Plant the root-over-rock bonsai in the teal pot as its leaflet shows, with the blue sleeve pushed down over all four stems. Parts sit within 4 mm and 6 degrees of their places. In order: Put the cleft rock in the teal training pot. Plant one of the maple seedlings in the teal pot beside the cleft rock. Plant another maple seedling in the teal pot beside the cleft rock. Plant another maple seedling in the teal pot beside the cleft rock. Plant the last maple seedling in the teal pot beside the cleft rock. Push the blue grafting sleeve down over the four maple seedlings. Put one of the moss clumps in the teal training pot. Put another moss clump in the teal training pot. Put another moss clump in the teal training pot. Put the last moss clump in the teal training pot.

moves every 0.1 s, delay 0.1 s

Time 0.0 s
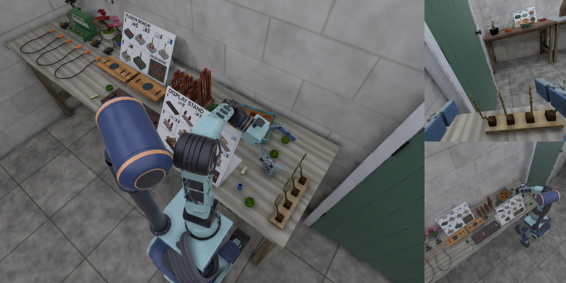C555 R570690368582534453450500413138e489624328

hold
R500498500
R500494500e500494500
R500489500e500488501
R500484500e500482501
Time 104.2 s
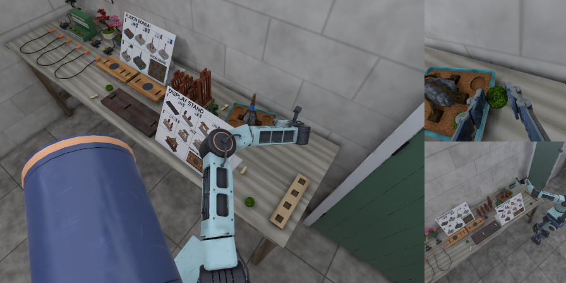C555 R579725436499567574600500502040e502651350

R477506529500485500500
R485513523501490500500
R491516515
R496510508501499500500
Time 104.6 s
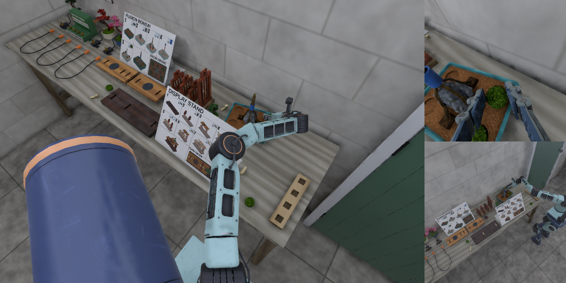C555 R571728447484568572598500521040e510657351

hold
hold
hold
hold
R500501502
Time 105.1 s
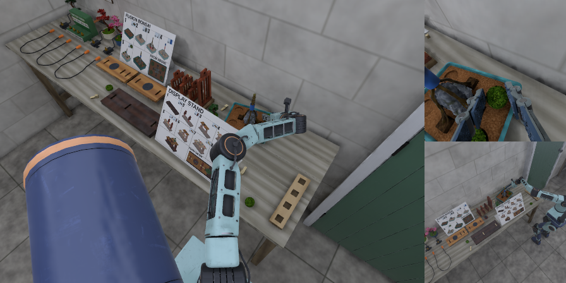C555 R570730448484567572598500521040e510658351

R500503504
R500504505
R499503505
R499502505
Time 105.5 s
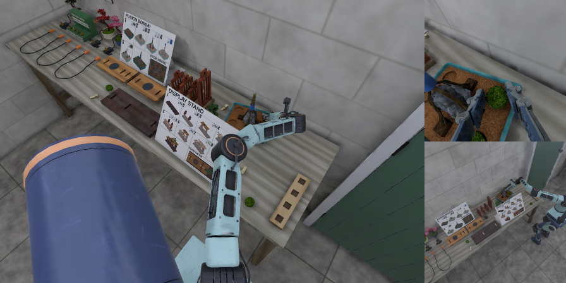C555 R570731450484567572598500521040e511660351

R499503504
R500504503
R500505501
R500506500
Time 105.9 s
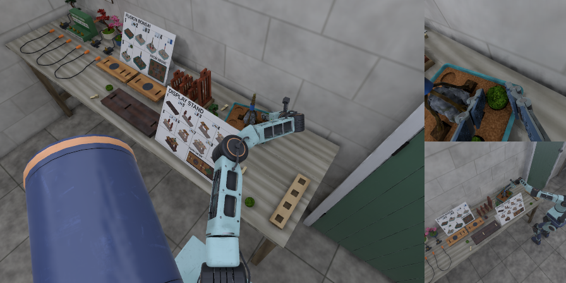C555 R570732451484567572598500521040e512661351

R500506500
R500506500
R500506500
R500506500
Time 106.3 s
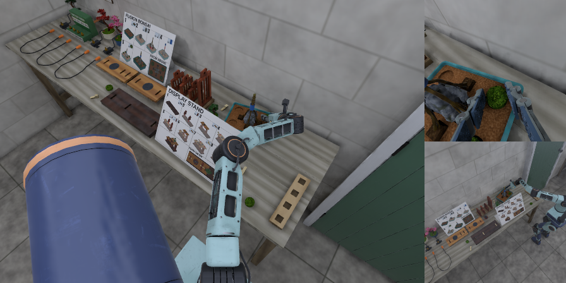C555 R570735451484567572598500521040e513662351

hold
R500503500
hold
hold
R500501500
hold
hold
hold
R500500500
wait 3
R500500500500500500514
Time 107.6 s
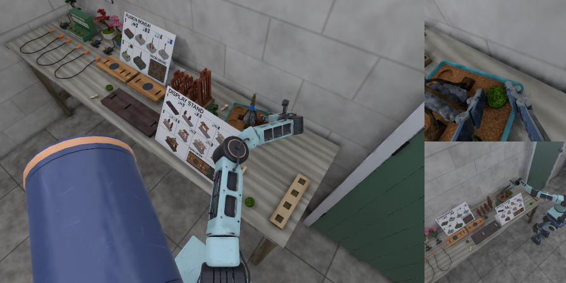C555 R570736451484567572598500521040e513663351

R500500500500500500507
hold
hold
hold
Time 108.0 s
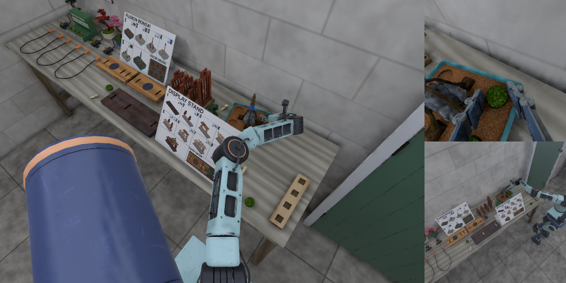C555 R570736451484567572598500521048e513663351

hold
R500492499
R500483495500500500510
R498476485499499500500
R495474475497498500500
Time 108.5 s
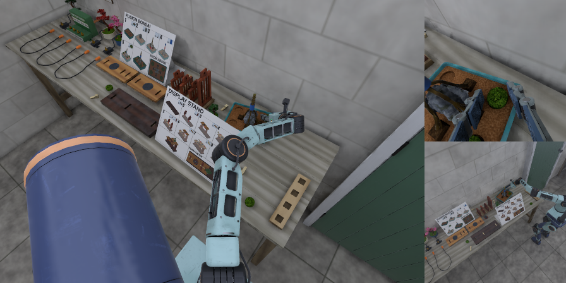C555 R570732450485567573598500521048e512660351

R492476463494497498500
R489481453491495497500
R488486448489493497500e478479495
R488489446489493498500e479484495
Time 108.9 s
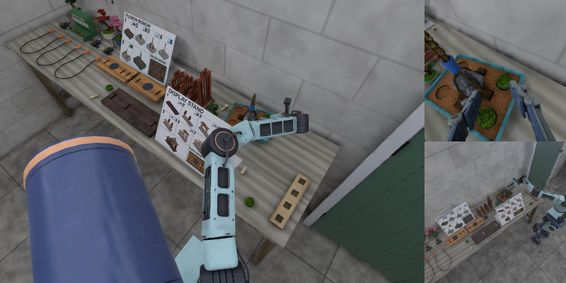C555 R567722435483573567597499525058e502649350

R488492446491493498500
R487495446492493498500
R487497446493492498500
R487498445494492498500e485492495
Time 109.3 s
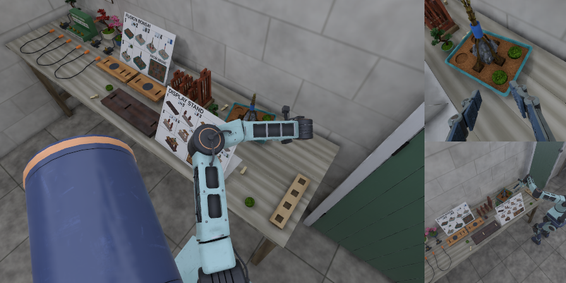C555 R561718411481581555594499534058e493641347

R487500444495493499500
R487502445495493499500
R488503445496492499500e492494496
R487505446497492500500e494498498
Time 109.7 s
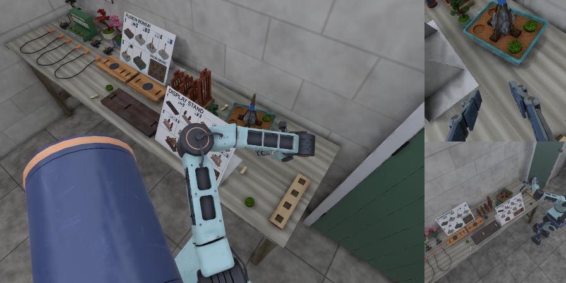C555 R555718387478585548590499544058e486637344

R487508446497493500500
R487510446498493500500
R486513446498492500500e502502501
R486516448499493500500e505507504
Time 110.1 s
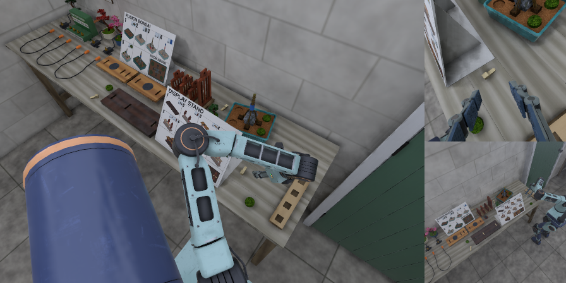C555 R549721364474586543585499553058e484635343

R486522454499494500500e508509505
R487526461498495500500e509512506
R491525478e505516506
R494521493
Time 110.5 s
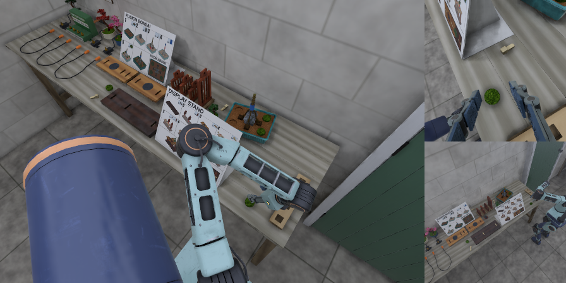C555 R543730344470586541580499560058e486639345

R497513499
hold
R500500500500500500500
hold
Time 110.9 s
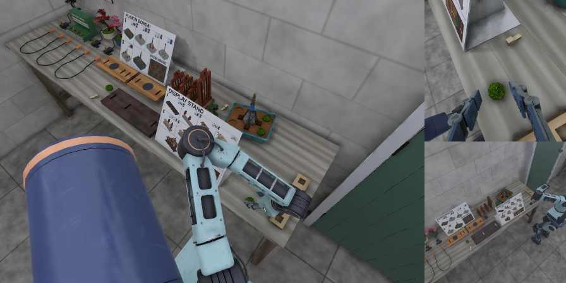C555 R541736342470587539580500561058e487642346

hold
hold
R498508502
R495516504
R494519505
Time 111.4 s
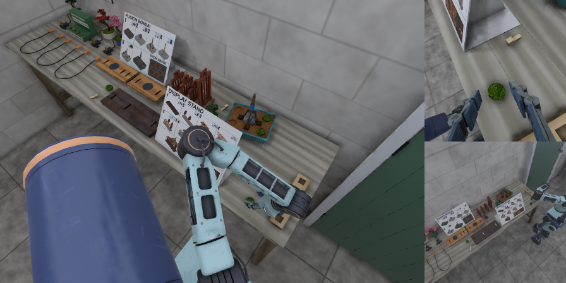C555 R541737343470587540580500561058e486643347

R495519505e499512502
R497518504e498513503
R498514503e499510502
R498508502
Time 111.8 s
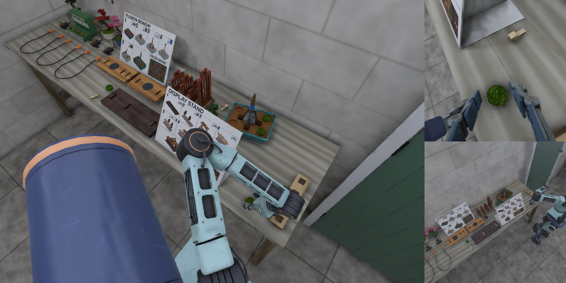C555 R539745345470587539579500561058e486648348

hold
hold
R500500500500500500460
R500500500500500500460
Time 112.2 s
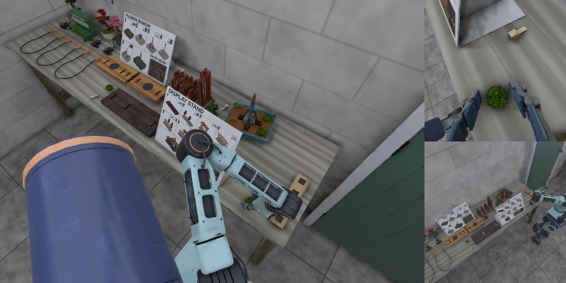C555 R538747345470587540579500561058e485649348

R500500500500500500460
R500500500500500500460
R500500500500500500490
R500500500500500500490
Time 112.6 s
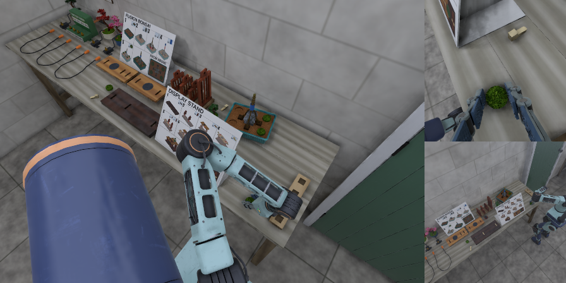C555 R538747345470587540579500561041e485649348

R500500500500500500490
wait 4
R500490500
R500480503
R502473515500501500500e489483493
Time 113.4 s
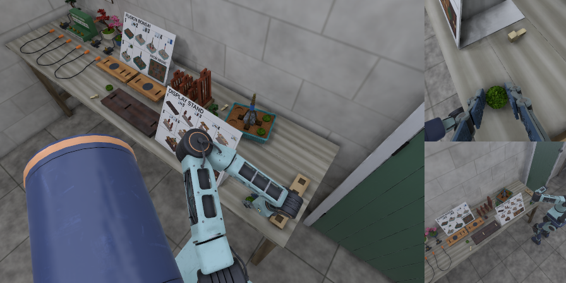C555 R538744345470587540580500561040e485648347

R505472530500502501500e489482492
R507474542500503501500e489483492
R508478549500505500500e490488493
R508481552501507500500e491492495
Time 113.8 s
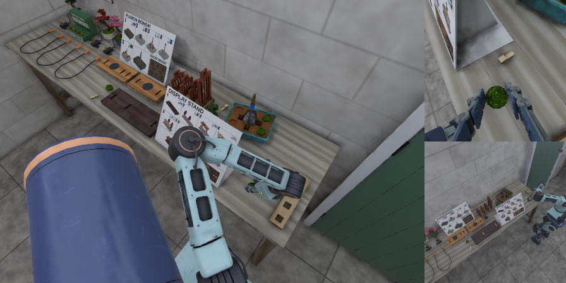C555 R541733359471587540582501558040e481640344

R508484553501507500500e494495497
R507486553501507500500e496497498
R506487554502507499500e498500499
R504488554502507499500e499502500
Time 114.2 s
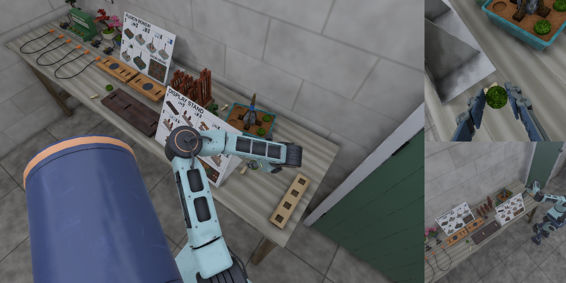C555 R544726383475587542587501549040e479638343

R501489555501507500500e500505502
R499490555501507500500
R496492554501507500500
R491494553502507500500
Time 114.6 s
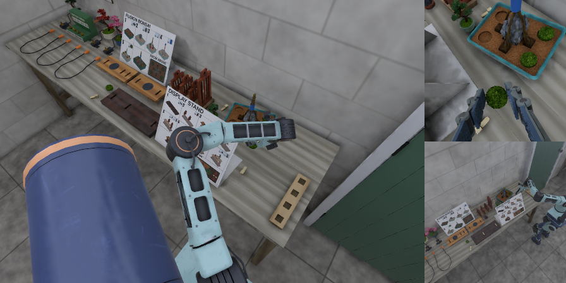C555 R545721407479587544591501540040e479640344

R485496552502507499500e497512503
R478500551501507500500
R472505548501507500500
R470512541502506500500
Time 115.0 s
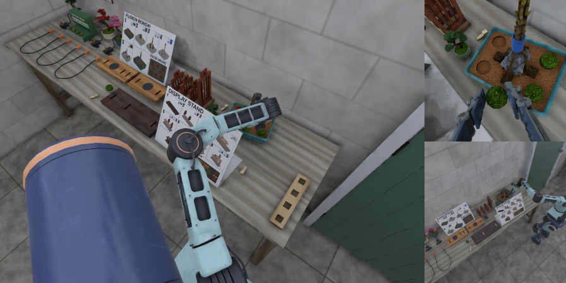C555 R537720429484587546595501531040e479644345

R469519535501504500500
R478522525501503500500e495521503
R489521515
R497513506
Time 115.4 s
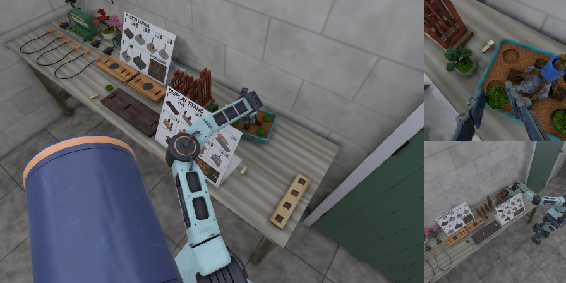C555 R527728443487587548597500525040e476651346

R500504502
hold
hold
R500502501
R499503502
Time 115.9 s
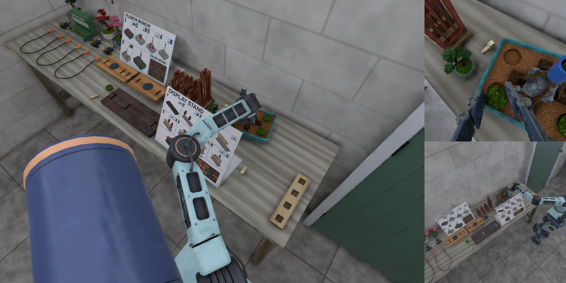C555 R526729444487587548597500525040e477653346

R499503504
R499503505
R499503505
R499503504
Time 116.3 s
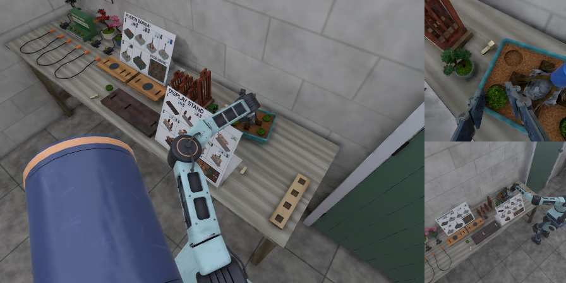C555 R526731446487587548597500525040e478654347

R498502504
R499504502
R500505501
R501506500
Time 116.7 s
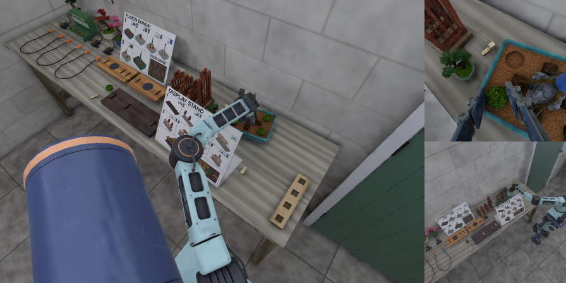C555 R525732447487587548597500525040e478656347

R500506500
R500506500
R500505500
R500505500
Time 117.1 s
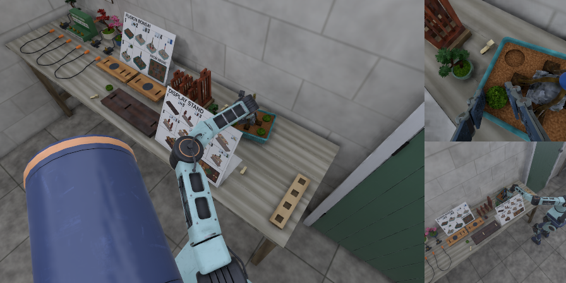C555 R525735447487587548597500525040e479657347

R499504500
hold
hold
R500501500500500500515
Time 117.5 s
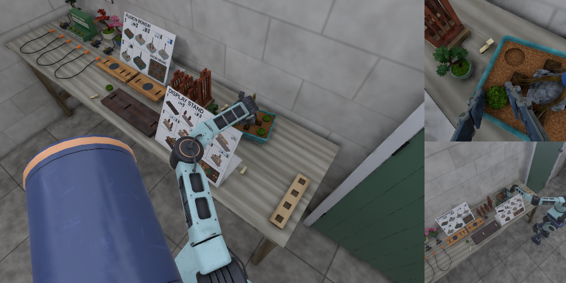C555 R525736447488587549597500525040e479657347

R500501500500500500507
hold
hold
hold
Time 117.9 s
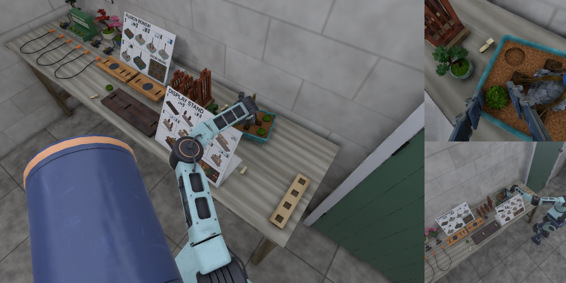C555 R525736447488587548597500525048e479658347

hold
R500492499
R500482498500500500510
R498470497500501500500
R497462496501502501500
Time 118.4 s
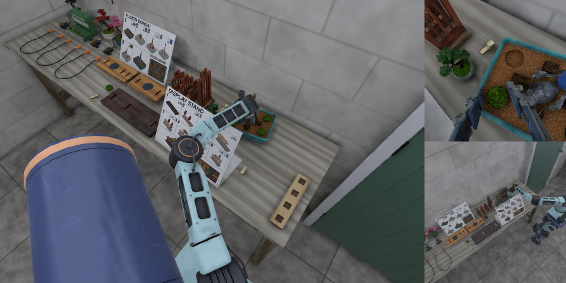C555 R525732447488586549597500525050e478655347

R495454494503504501500e485476490
R493452493504506501500e479476486
R492451493504507501500e479475484
R493450492504508501500e480475483
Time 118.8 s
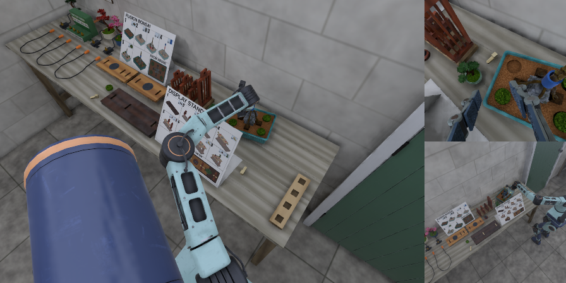C555 R523714444489584553598500520058e472645343

R493451491504508500500
R492451491505507500500
R493451491504506501500
R494455491503506501500e487482483
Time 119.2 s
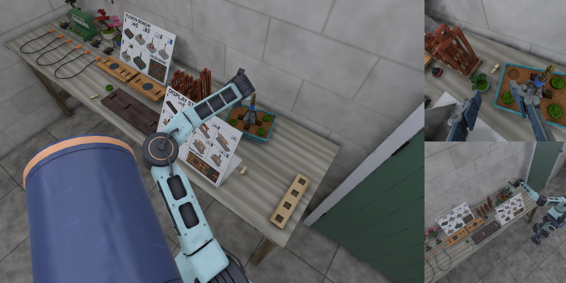C555 R520692441496580560600500508058e463634334

R495465493502504500500
R496477495501502500500
R499488498
hold
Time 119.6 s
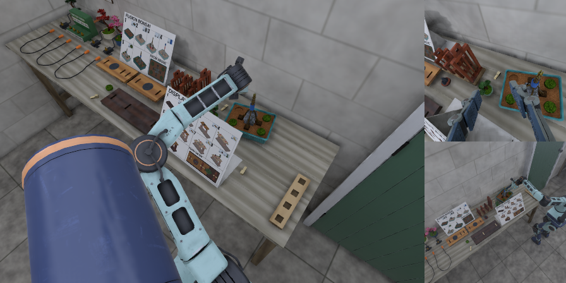C555 R518676437499578563600500501058e459627329

hold
hold
hold
B500501501
B501504501
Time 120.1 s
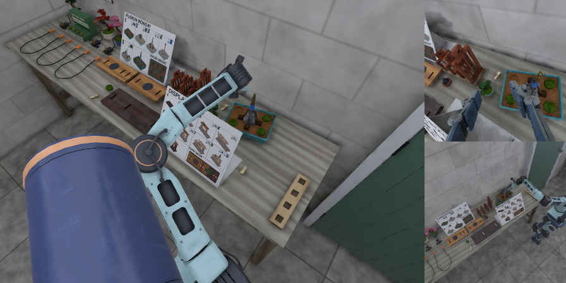C555 R518675437499578563600500501058e459627328

B502507502
B503509504
B504511505
B505514505
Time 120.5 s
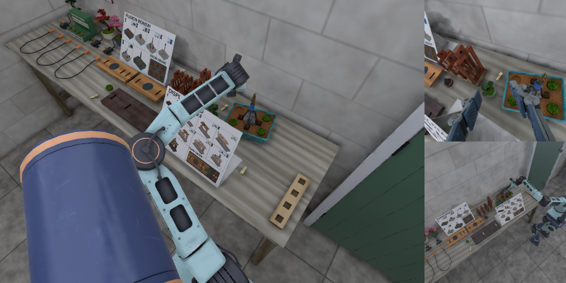C555 R515675439498578563600500502058e457627330

B506516506
B506519508
B507521509
B508523509
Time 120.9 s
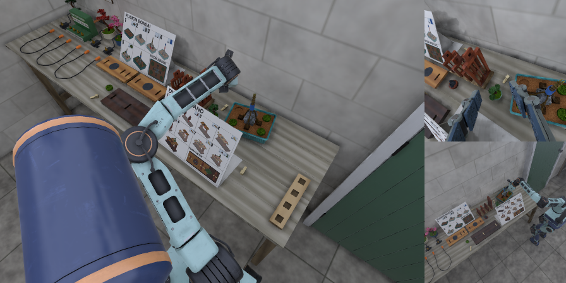C555 R507675446497578563600500504058e451627336

B508525510
B509527511
B510529512
B510531512
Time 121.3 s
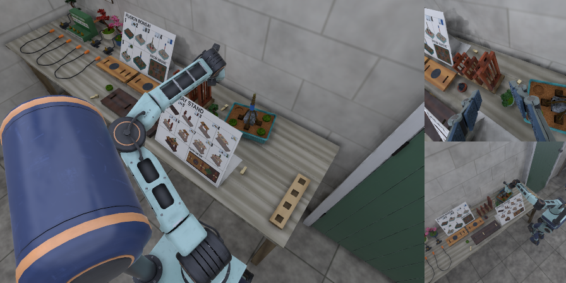C555 R495675455495578563600500507058e442627344

B510532513
B511534514
B511535514
B512537514
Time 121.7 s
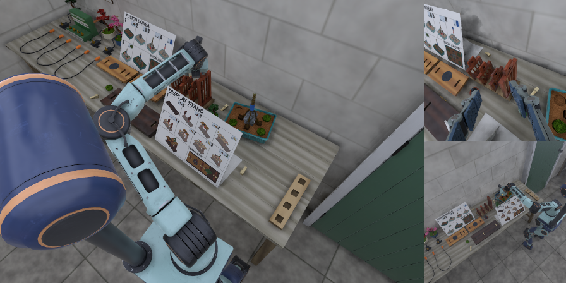C555 R478675467493578562599500511058e430627353

B512538515
B513538516
B513539516
B513540516
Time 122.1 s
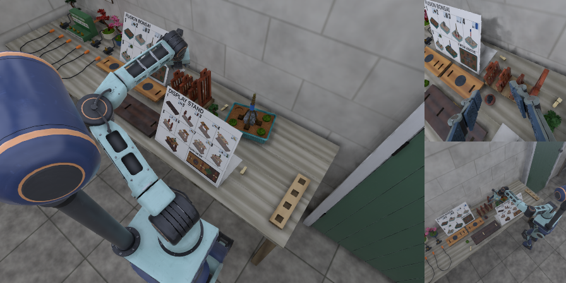C555 R459675480490578562599500516058e416627364

B513540516
B513540516
B513540516
B513540516
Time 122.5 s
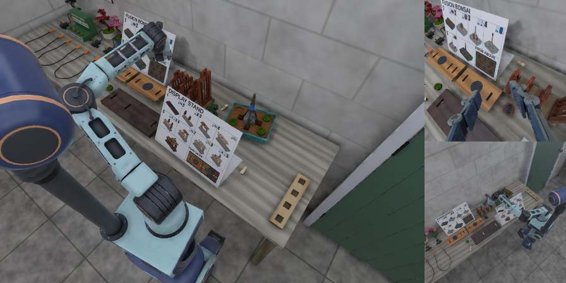C555 R437675493487578561598500520058e400627375

B512539516
B512539516
B513539516
B513538515
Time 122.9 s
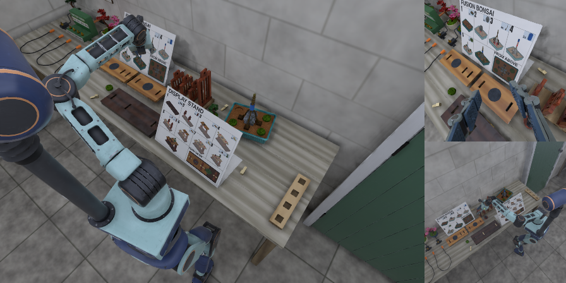C555 R415675504484578561597500525058e384627384

B512536514
B511535514
B510533514
B510532513
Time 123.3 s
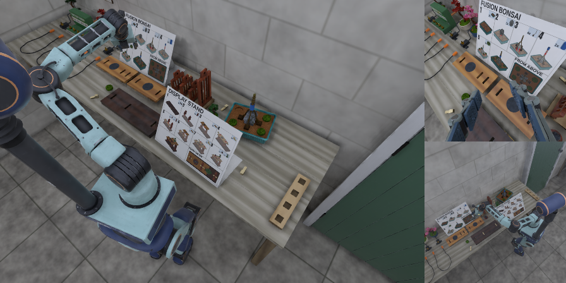C555 R394675514481578560596500529058e368627393

B510531512
B510530512
B509527511
B509525510
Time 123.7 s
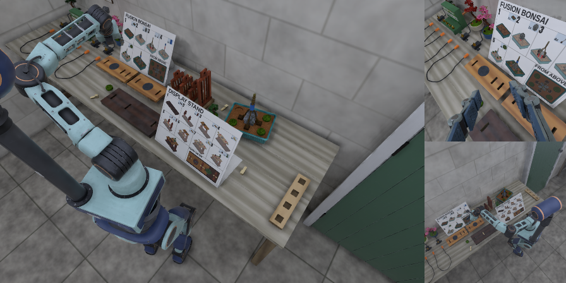C555 R376676521479578559594500533058e355627400

B508523509
B507521508
B506518508
B505516507
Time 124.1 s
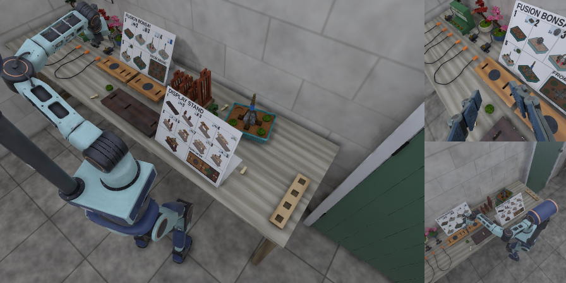C555 R362676527477578558593500536058e345627404

B504514505
B504512504
B503509504
B502506503
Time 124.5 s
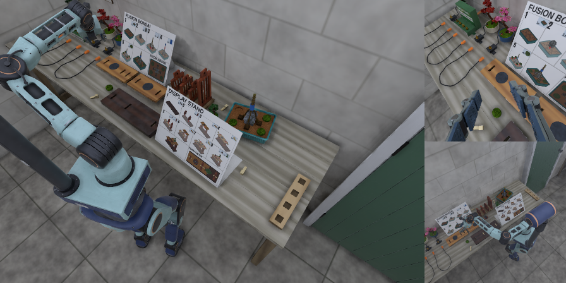C555 R354675530476578558593500537058e338627407

B501503501
hold
hold
hold
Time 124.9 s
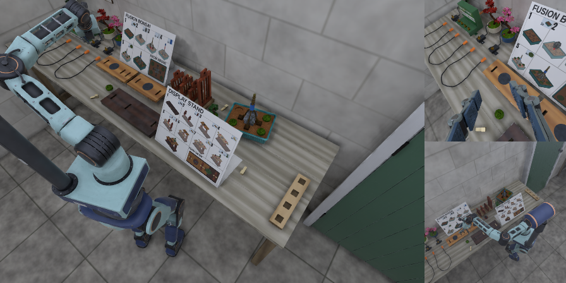C555 R351675530476578558593500538058e337627408

hold
R499508497
R499518493
R498531489
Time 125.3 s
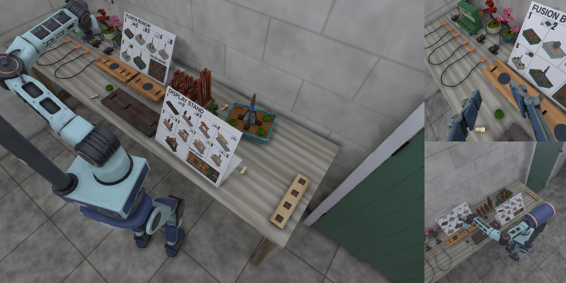C555 R352677530476578558593500538058e336627407

R498540486
R498545485e486516490
R498548484e486520492
R498549485e488519493
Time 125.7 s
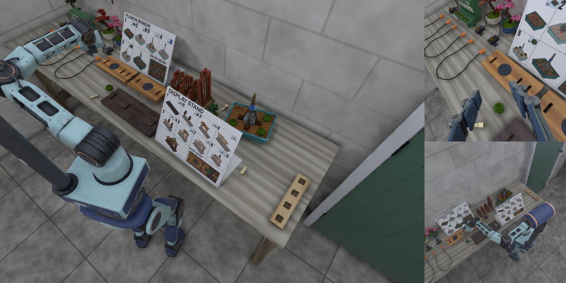C555 R350693524476578558592500538058e331632403

R497548486500499500500e490519495
R497549488e490523497
R496548490
R496549492
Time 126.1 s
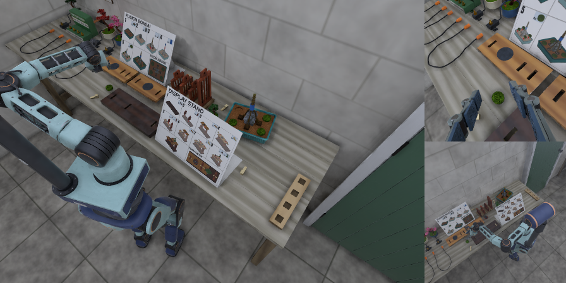C555 R349714518475578558592500539058e327641401

R495545496
R496535500e497523504
R497523503
R498511503
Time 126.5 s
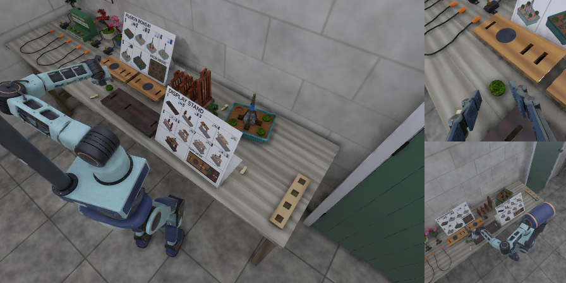C555 R347733516475578558592500539058e324651402

hold
hold
hold
hold
R497505507500500499500
